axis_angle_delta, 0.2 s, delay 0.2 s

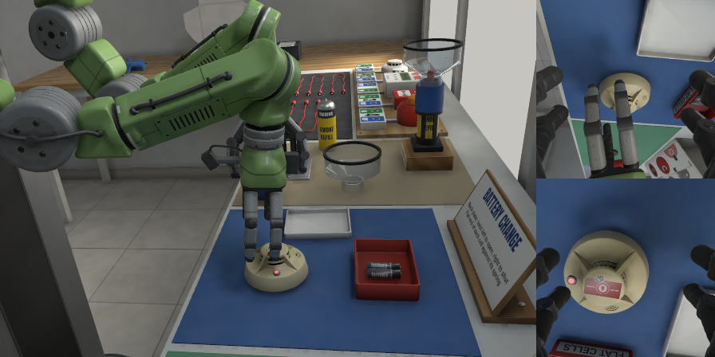R 472 37 70, -11 -6 -99, -43 90 0, 105, tips 19 -61 147, 18 60 146, -18 60 147, -18 -59 147. L 447 158 124, 16 -39 -91, 94 35 1, 101, tips 18 59 147, 18 -58 147, -18 -59 147, -18 59 147. Base. Camera 747 -548 465, -36 83 -43, 93 36 -9

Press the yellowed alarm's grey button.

right position: 0.5 -1.8 5.7; rotation: 0.46 -0.89 0.00 5.4; gripper: 10.5; thumb: 0.0 0.0 0.0; index: 0.0 0.0 0.0; middle: 0.0 0.0 0.0; ring: 0.0 -0.1 0.0
left position: 0.0 0.0 0.0; gripper: 10.1; thumb: 0.0 -0.1 0.0; index: 0.0 0.0 0.0; middle: 0.0 0.1 0.1; ring: 0.0 0.0 0.0
base: 0.0 0.0 0.0
